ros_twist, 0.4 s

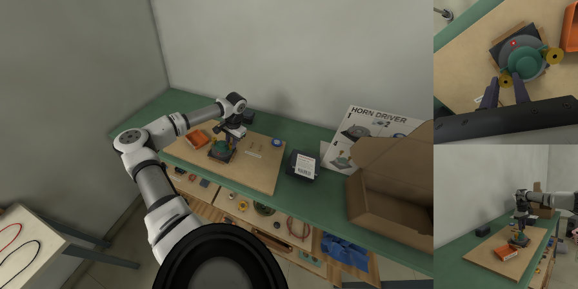R 752 -38 881, 0 1 -100, 64 76 1, 26. Base. Camera 249 4 1433, 67 3 -74, 5 -100 0

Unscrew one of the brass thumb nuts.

twist: {linear: {x: -0.001, y: 0.001, z: 0.000}, angular: {x: 0.00, y: 0.00, z: 1.09}}
gripper: {position: 0.021}
cmd_vel: {linear: {x: 0.000, y: 0.000}, angular: {z: 0.000}}
